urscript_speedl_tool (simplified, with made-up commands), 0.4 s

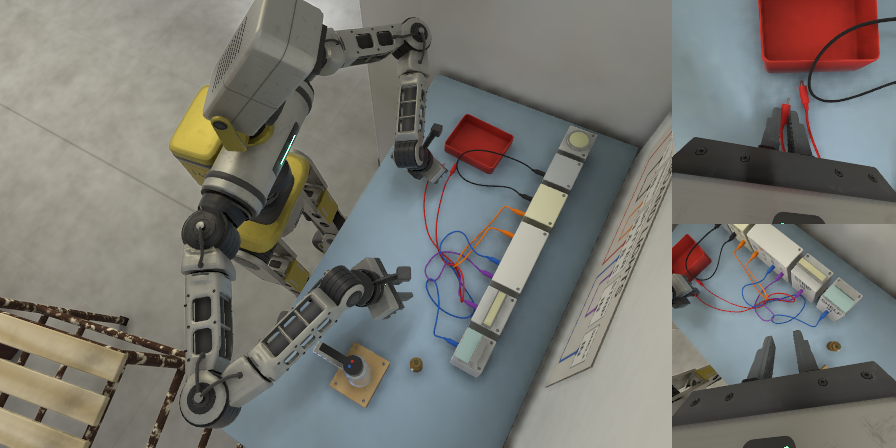R -9 1033 298, 49 84 21, 40 0 -92, 27. L 99 1246 693, 37 88 29, 62 0 -79, 11. Base. Camera 1274, -13 91 40, 99 14 0

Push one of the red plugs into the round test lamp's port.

right: speedl(in_tool([0.000, 0.000, 0.000, 0.00, 0.00, 0.00]), a=5)
right: rq_move(193)
left: speedl(in_tool([0.119, 0.132, -0.070, -0.27, -0.01, 0.51]), a=5)
left: rq_move(255)
set_base([0.000, 0.000, 0.000])
